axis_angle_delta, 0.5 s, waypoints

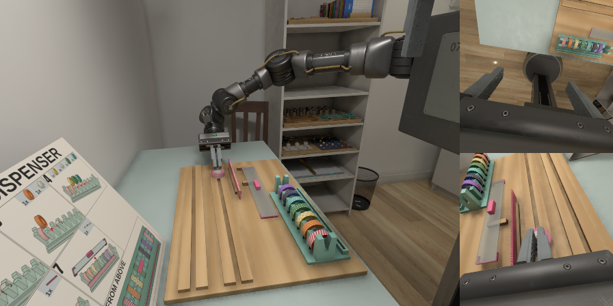R 617 -313 57, -6 82 -57, 100 7 0, 6. L 365 174 391, 0 0 -100, 0 -100 0, 110. Camera 607 422 389, -4 -93 -37, -100 6 -4

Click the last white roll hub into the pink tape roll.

right position: 0.0 0.0 -1.7; gripper: 0.0
left position: 0.0 0.0 0.0; rotation: 0.04 0.07 -1.00 0.1
